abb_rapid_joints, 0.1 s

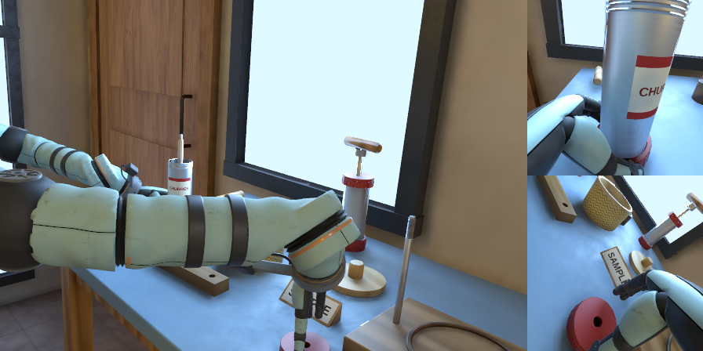R joints 36 88 -24 50 148 -83 -42, 488 -635 47, 0 0 -100, 87 50 0, 79, tips 13 -7 104, 17 83 106, 3 86 105. L joints 81 24 -71 83 35 -62 150, 625 -115 19, 26 -72 -64, -94 -34 0, 61, tips 13 -4 104, 18 -77 106, 4 -78 105. Torso joints 181. Base. Camera 58 -967 387, 68 69 -24, 72 -69 7
T_ROB_R: MoveAbsJ [36.1,87.8,-24.2,49.6,147.5,-83.2,-41.6], vmax, fine, tool0;
T_ROB_R: g_MoveTo 79.2;
T_ROB_R: Set_thumb [12.6,-7.4,104.1];
T_ROB_R: Set_index [17.2,82.8,106.2];
T_ROB_R: Set_middle [2.9,86.0,105.5];
T_ROB_L: MoveAbsJ [80.5,23.8,-71.4,83.0,34.6,-62.2,149.6], vmax, fine, tool0;
T_ROB_L: g_MoveTo 61.2;
T_ROB_L: Set_thumb [12.9,-3.8,104.5];
T_ROB_L: Set_index [17.7,-77.2,105.6];
T_ROB_L: Set_middle [3.7,-78.0,105.3];
Set_torso [181.0];
Set_base [0.0,0.0,0.0];

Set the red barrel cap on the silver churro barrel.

T_ROB_R: MoveAbsJ [34.9,85.8,-23.9,48.9,146.4,-81.3,-43.8], vmax, fine, tool0;
T_ROB_R: g_MoveTo 79.9;
T_ROB_R: Set_thumb [12.6,-7.6,104.0];
T_ROB_R: Set_index [17.3,86.0,105.4];
T_ROB_R: Set_middle [3.0,86.2,105.5];
T_ROB_L: g_MoveTo 46.2;
T_ROB_L: Set_thumb [15.3,-30.3,101.3];
T_ROB_L: Set_index [17.3,-58.9,105.4];
T_ROB_L: Set_middle [3.7,-69.1,104.5];
Set_base [-0.1,0.1,0.0];
